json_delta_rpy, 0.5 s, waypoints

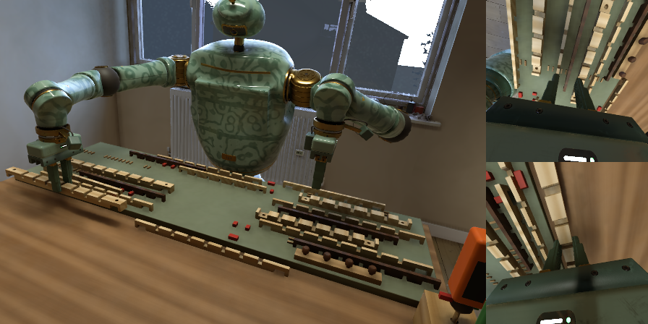R 692 -229 837, 0 0 -100, 100 0 0, 22. L 480 365 904, 0 0 -100, 100 0 0, 30. Base. Camera 1196 416 1231, -87 -30 -39, -36 93 8

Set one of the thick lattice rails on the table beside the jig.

{"right": {"position": {"x": -0.7, "y": -0.5, "z": -26.5}, "rotation": {"roll": 0.1, "pitch": 0.1, "yaw": 0.5}, "grip": 0.00}, "left": {"position": {"x": -0.1, "y": 0.0, "z": -0.1}, "rotation": {"roll": -0.1, "pitch": 0.1, "yaw": 0.0}}, "base": {"forward": -0.1, "left": 0.2, "turn_left": 0.0}}
